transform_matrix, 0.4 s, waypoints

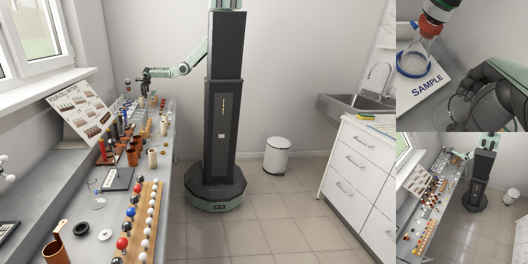R 391 644 74, 0 0 -100, 94 34 0, 53, tips 19 18 149, 31 91 150, 9 91 150, -13 48 80. Base. Camera -1563 273 627, 90 -6 -44, -6 -100 1
matrix: -0.343 0.939 -0.002 0.391 0.939 0.343 -0.002 0.644 -0.001 -0.003 -1.000 0.074; gripper: 0.053; thumb: 0.019 0.018 0.149; index: 0.031 0.091 0.150; middle: 0.009 0.091 0.150; ring: -0.013 0.048 0.080
base: 0.000 0.000 0.000

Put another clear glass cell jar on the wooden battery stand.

gripper: 0.035; thumb: 0.021 0.040 0.145; index: 0.030 0.081 0.149; middle: 0.008 0.080 0.148; ring: -0.013 0.048 0.076
